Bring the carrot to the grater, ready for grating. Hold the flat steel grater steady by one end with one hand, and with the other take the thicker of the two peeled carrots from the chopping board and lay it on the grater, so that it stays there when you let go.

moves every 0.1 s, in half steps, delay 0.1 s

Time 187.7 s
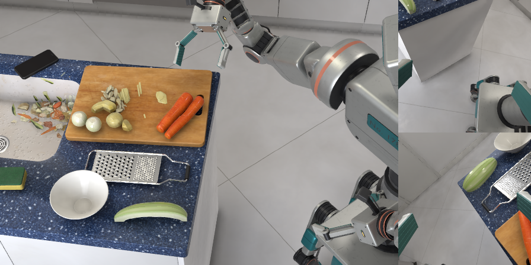C551 R485813567474548416418535546144e536857634 L570821449459568561582497557144e641835366

hold
R498504502 L493502505
R495510507504500499500 L481506513502496500500
R489518511508500499500 L461514527504494501500
R484528516512500500492 L441522542506490501495
R479538523516500502500 L423530557508484501500
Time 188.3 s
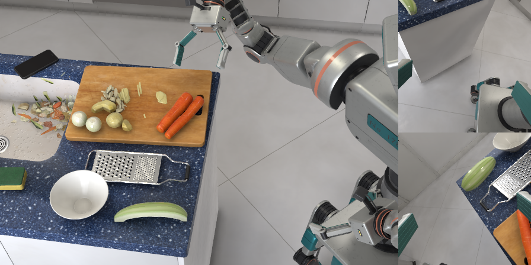C551 R484814568474551418418534547140e537856635 L567822451458567561581497559144e637837368

R473546528520500501486 L408534567510480503480
R472552530524500501500 L399538574511476505500
R470554530528500500481 L395540576513472504461e427542556
R471556528530500500500 L393540577515470504500e428546562
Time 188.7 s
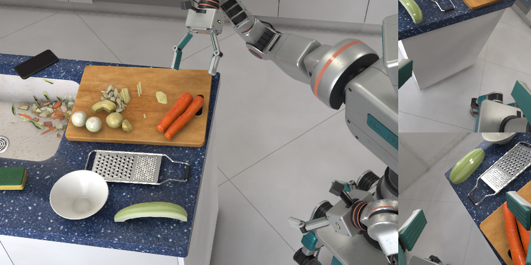C551 R480822573474559424418528550118e539854638 L552828461451564560574494567129e626841375

R471556528532500500478 L393538577515468504468e430548566
R471556528533500502500 L391538577517468506500
R473554526533500502478 L391538577517466506472
R473556526533500502500 L391540577517466506500
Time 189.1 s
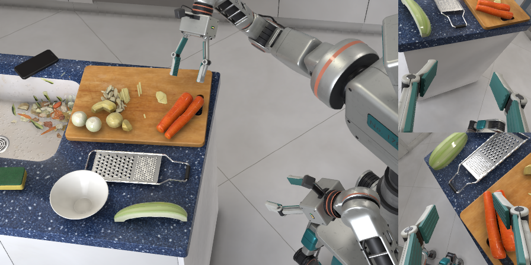C551 R476831577474571435418518554082e541849641 L535834473440558556562489578080e614848386

R473558524532500500479 L393540577517466506473
R471562522532500500500 L393542577515466506500
R470568520532500500493 L393542577515466506477e447528586
R472572516528500500500 L393544575515468504500e447504574
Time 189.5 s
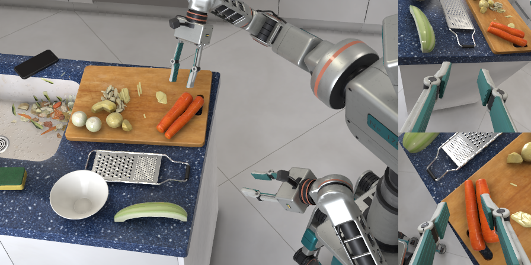C551 R471840581474582449417509556049e541845643 L517841485430552549547483586040e605854400

R474574514524500501500 L393546575515470504485e451492569
R477570507518500502500 L394548570513472504500e450480567
R480562503 L394552570513474504500e450466565
R486550498 L396556568511478505500e452456565
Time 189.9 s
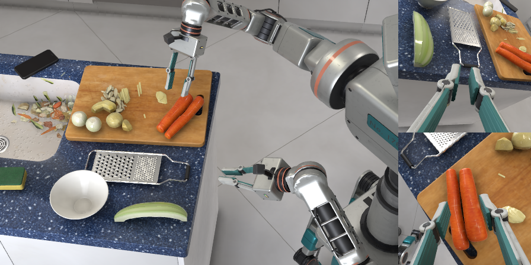C551 R467852582474588460417501556049e542845643 L500848497422547540533477591015e596851411

R492538497 L396560566509484505500e455460573
R496524497 L403562559504490503500e459468574
L412564552e466476575
R500506498 L429560540e474482564
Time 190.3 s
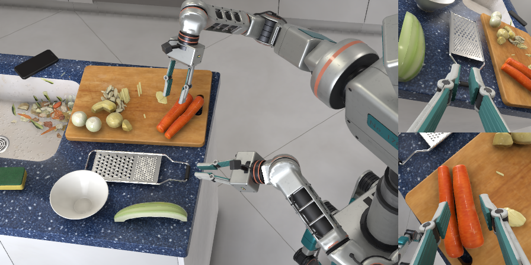C551 R465858582473588461417500556048e543847643 L483858508418544536526473593015e589845422

L445548527e480482549
L466534517e488484530
L481518507
hold
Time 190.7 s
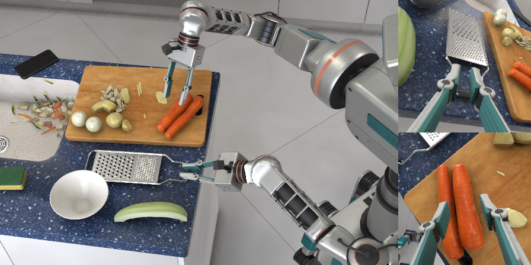C551 R465858582473588461417500556048e543847643 L475865513417544535525473593015e586843429

hold
hold
hold
Le497488496
Le495470493
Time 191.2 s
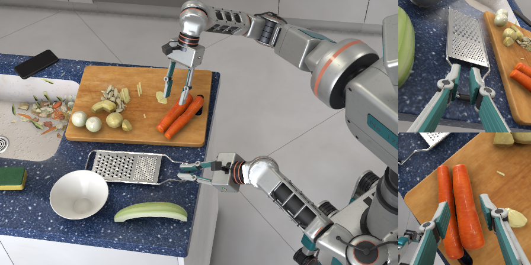C551 R465858582473588461417500556048e543847643 L474866512417544535525473593015e586842429

Le491452491
Le491440491
R500502500 L500506500e491442495
R500508498 L496518503e494468503
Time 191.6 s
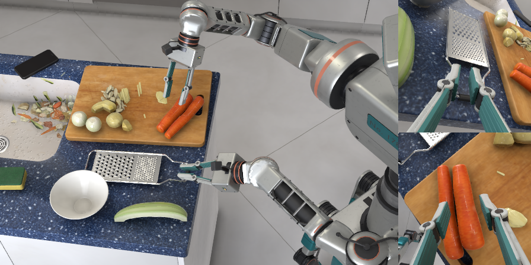C551 R465858582473588461417500556048e543847643 L474866513417544535525473593015e585834427

R500516498 L493536505e498498512
R499524496 L489552508e499524520
R497530496 L487562512e501538524
R496536499 L489556510e501538524
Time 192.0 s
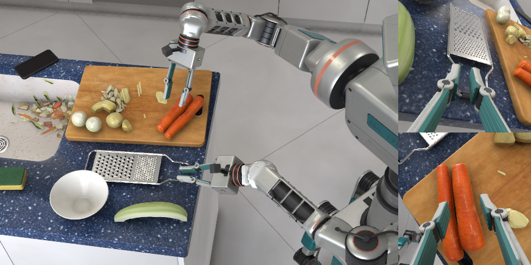C551 R465861581473588461417500556048e544849643 L473872513417544535525473593015e585836430

R492538503 L491544507e501530520
R491532505 L495526505
R489526508 L498514502500500500484
R489522508
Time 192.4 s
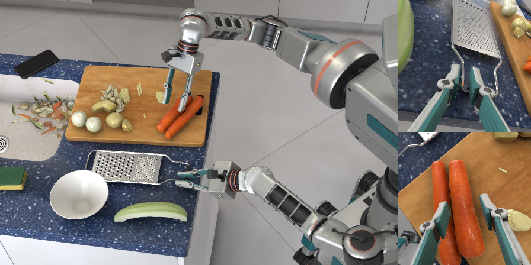C551 R464866582473588461417500556048e545852643 L471878515417544535525473593015e585839432

R491522507
R491526507
R495530505
R500522498
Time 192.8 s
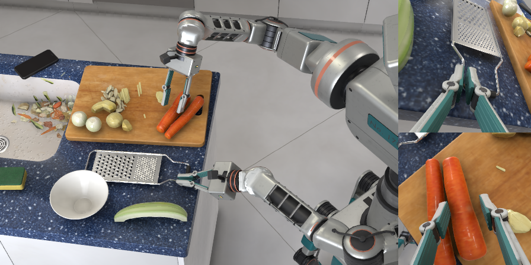C551 R462870583473588461417500556049e546853643 L471878515417544535525473593005e585840432

R507512495 L500500500
hold
R504502497
hold
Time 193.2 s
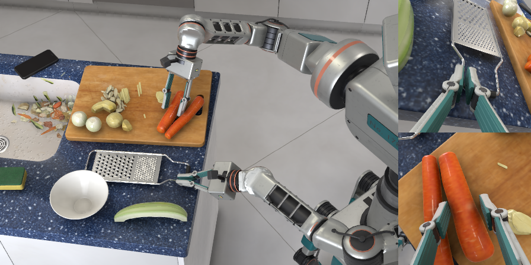C551 R463872582473588461417500556048e547854643 L471878515417544535525473593004e585840432

R500502500500500500482
hold
hold
R500500500
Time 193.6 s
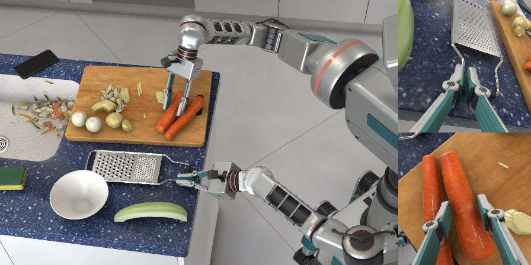C551 R463872582473588461417500556039e547854643 L471878515417544535525473593004e585840432

hold
hold
R500486500
R498466498
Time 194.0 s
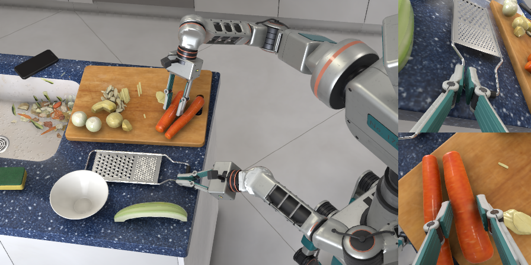C551 R463871582473588461417500556039e547854643 L471878515417544535525473593004e585840432

R492438487500502500500
R482420470500508500500
R467426446500522500500e442442486
R454444425500534500500
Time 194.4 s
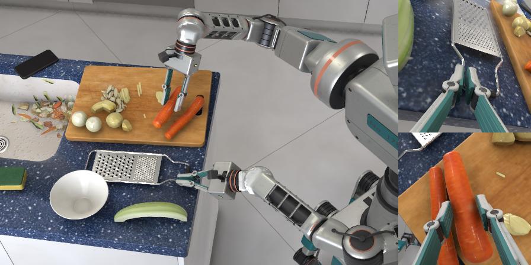C551 R461861578472588462420500560039e541847642 L471878515417544535525473593004e585839432

R446468414500544502500
R444484413498548502500
R447494416498550502500
R447496420498550502500
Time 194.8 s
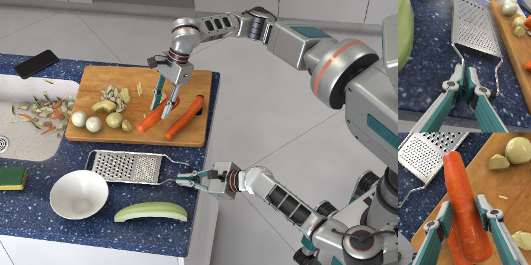C551 R452858564464589471437499578039e531832639 L471878515417544535525473593004e585839432

R450496426498550502500e464306469
R450496428496550503500
R451500422496550503500
R448502414496548503500
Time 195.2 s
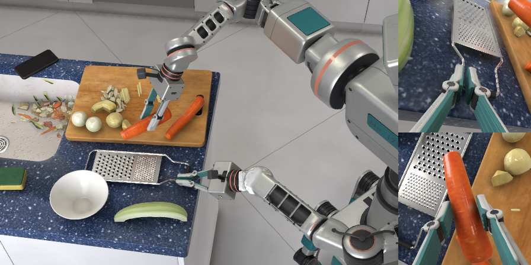C551 R444857553456588483462499592039e524801631 L471878515417544535525473593004e585839433

R445502406498548502500
R442506401498546502500
R447522402498540500500
R452542410498530500500
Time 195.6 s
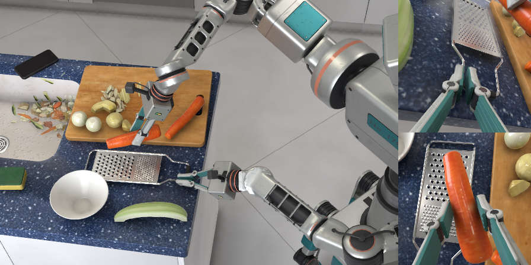C551 R435858538453588495487499599039e514784609 L471878515417544535525473593004e585839433

R465552436498518502500
R479552460
R492536483
R499520492498500500500
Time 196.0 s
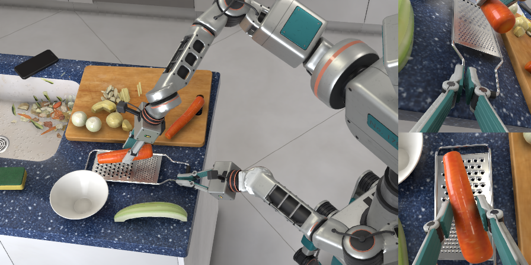C551 R431866530452588498495499600039e509784597 L471878514417544535525473593004e585839432

hold
R500502500
hold
hold
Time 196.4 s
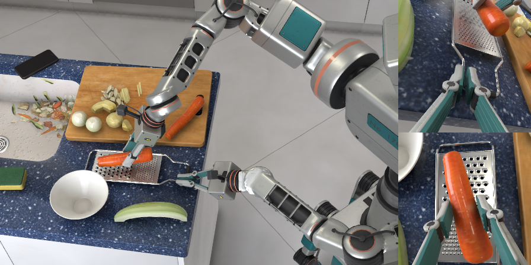C551 R431867530452588498495500600039e509785597 L471878514417544535525473593004e585839432

hold
R500508500
R500516500
R500522500
R500524500
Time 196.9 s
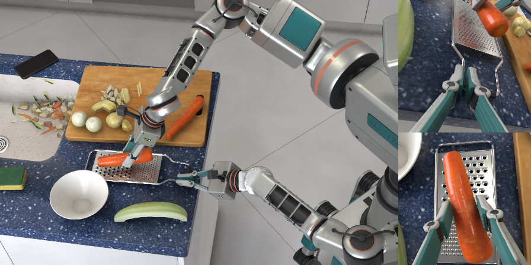C551 R431868530452588498495500600039e508786597 L471878515417544535525473593004e585839433

R502520500
R502518500
hold
hold
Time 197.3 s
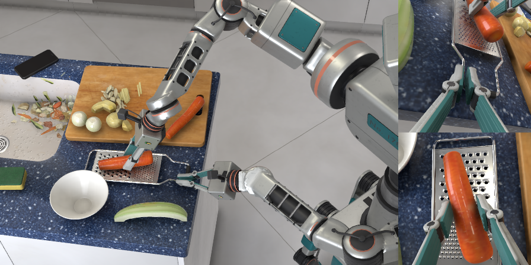C551 R431872530452588498495500600039e508787597 L471878515417544535525473593004e585839433

hold
R500500500
hold
hold
R500500500500500500525
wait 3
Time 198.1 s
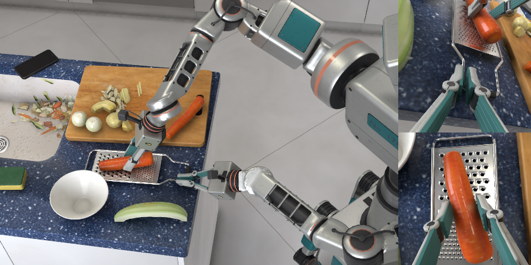C551 R431872530452588498495500600057e508787597 L471878515417544535525473593004e585839433

hold
hold
R500494500
R500482500
R500462502e507492509
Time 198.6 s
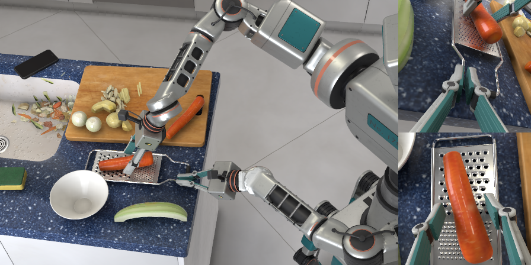C551 R431872530452588498495500600064e508787597 L471878515417544535525473593004e585839433

R503438506
R510416517 L500500500500500500514
R523398533
R533396552
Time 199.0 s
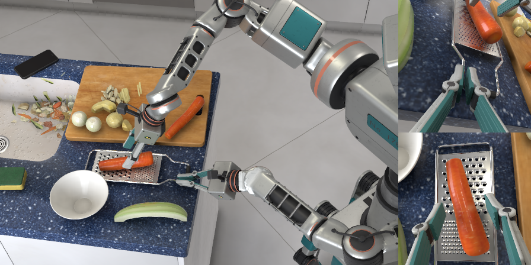C551 R432860532452588498495500600064e511783601 L471878515417544535525473593004e585840432

R541406567
R541426565 L502496500
R536444556 L508488497
R525464539 L519476491
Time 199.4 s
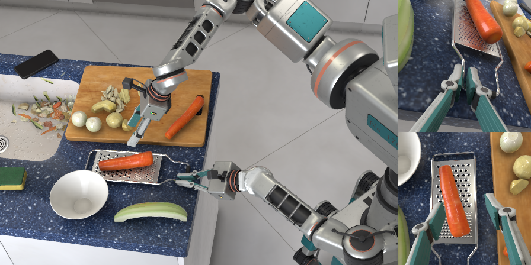C551 R438847541452588497494500600064e519780612 L471878514417544535525473593020e585839432

Re511504519 L532462486
L549450477
L567442469
L578442465e520460421
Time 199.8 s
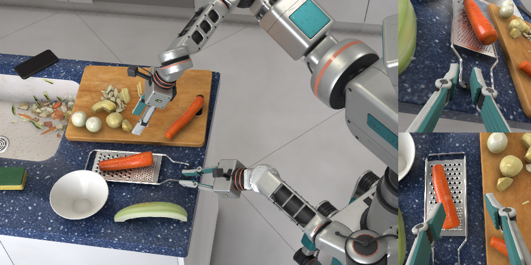C551 R440844545452588497495500600064e520781615 L477872512417544535525473593020e586836424

L580446465e522446422
L571458470e518430437
L555470477e514422454
L538480483e508432473
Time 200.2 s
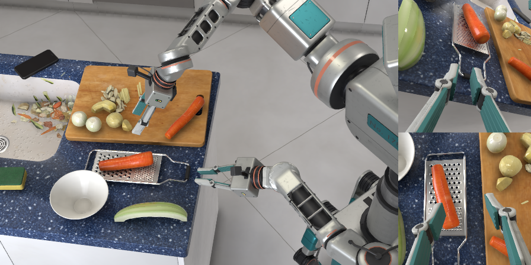C551 R440844545452588498495500600064e520781615 L489864507417543535525473593020e589826413

Le506454485
L509496495
hold
hold
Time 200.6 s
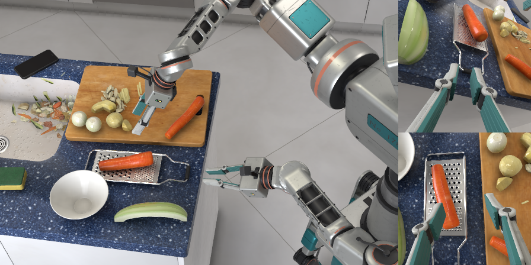C551 R440844545452588498495500600064e520780615 L493862505417544535525473593020e590821411

hold
hold
hold
hold
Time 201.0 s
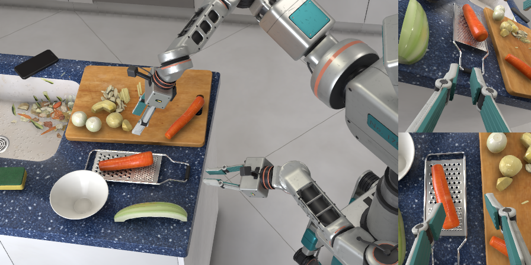C551 R440844545452588498495500600064e520780615 L493862505417544535525473593020e590821411

hold
hold
hold
hold
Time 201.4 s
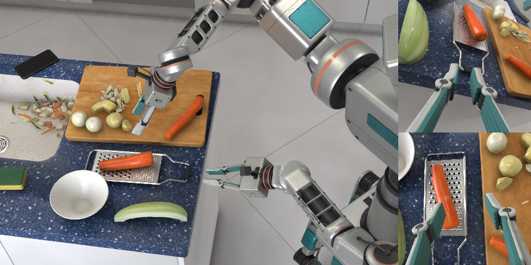C551 R440844545452588498495500600064e520780615 L493862505417544535525473593020e590821411

done
